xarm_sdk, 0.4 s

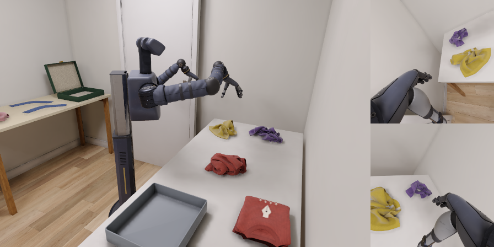R 610 25 337, 0 0 -100, 100 0 0, 96, tips 15 -12 123, 21 106 124, 4 106 125, -13 107 122, -28 104 102. L 429 435 302, 0 0 -100, -100 0 0, 96, tips 15 12 123, 21 -106 124, 4 -106 125, -13 -107 122, -28 -104 102. Base. Camera 74 -1481 742, 14 92 -36, 99 -14 2
right.set_servo_cartesian([610.1, 24.6, 337.2, -179.9, 0.0, 90.0])
right.set_gripper_position(850)
right.move_thumb(14.9, -12.0, 123.1)
right.move_index(21.1, 105.6, 124.2)
right.move_middle(4.0, 106.3, 125.3)
right.move_ring(-12.5, 106.7, 121.6)
right.move_little(-28.2, 104.4, 102.2)
left.set_servo_cartesian([429.3, 435.4, 301.9, 179.9, 0.0, -90.0])
left.set_gripper_position(850)
left.move_thumb(15.0, 12.0, 123.1)
left.move_index(21.1, -105.6, 124.2)
left.move_middle(4.0, -106.2, 125.3)
left.move_ring(-12.6, -106.9, 121.5)
left.move_little(-28.1, -104.4, 102.2)
base.move(0.0, 0.0, 0.0)

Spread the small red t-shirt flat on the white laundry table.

right.set_servo_cartesian([609.8, 24.6, 337.4, -180.0, 0.0, 90.0])
left.set_servo_cartesian([429.0, 435.3, 302.0, 180.0, 0.0, -90.0])
base.move(0.0, 0.0, -14.0)
